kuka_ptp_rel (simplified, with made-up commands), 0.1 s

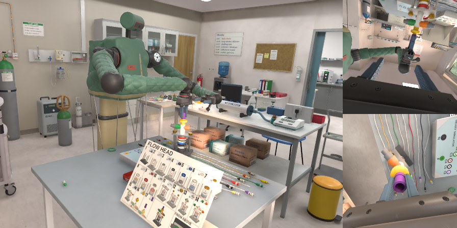R joints 77 33 -90 116 -103 88 -94, 641 -11 257, 0 0 -100, -6 -100 0, 27. L joints 17 61 -31 114 150 -60 90, 597 239 320, -9 -100 1, 100 -9 0, 80. Torso joints 896. Base. Camera 1584 -1276 642, -62 75 -23, 76 65 5

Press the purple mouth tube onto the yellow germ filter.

R: PTP_REL {A1 -0.08, A2 -0.02, A3 -0.06, A4 0.00, A5 -0.10, A6 -0.05, A7 0.03}
R: GRIP(13.6)
